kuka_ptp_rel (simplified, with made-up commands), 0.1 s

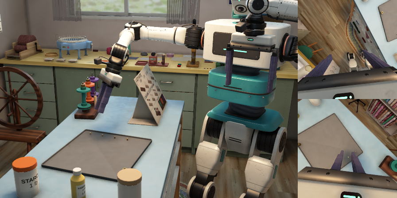R joints 103 79 -111 110 -110 70 61, 480 -452 901, 33 -17 -93, -44 -90 1, 31. L joints 122 39 -96 103 -63 98 -116, 410 161 1101, 0 0 -100, 0 -100 0, 128. Torso joints 349. Base. Camera 1489 536 1419, -77 -55 -32, -59 81 1

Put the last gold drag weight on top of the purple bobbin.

R: PTP_REL {A1 -1.46, A2 -3.92, A3 0.29, A4 -1.08, A5 -0.56, A6 -0.29, A7 3.26}
